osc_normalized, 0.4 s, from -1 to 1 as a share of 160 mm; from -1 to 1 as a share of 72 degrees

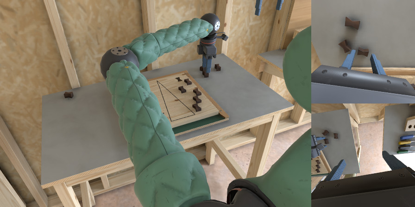R 743 -543 279, 0 0 -100, 0 -100 0, 110. L 804 -280 46, 0 0 -100, -95 32 0, 46. Camera -42 360 641, 73 -32 -61, -44 -90 -6

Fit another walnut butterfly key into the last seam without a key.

[0.005, 0.006, 0.000, 0.000, 0.000, 0.001, -1.00, 0.003, 0.012, -0.080, 0.001, 0.001, 0.007, 0.17]
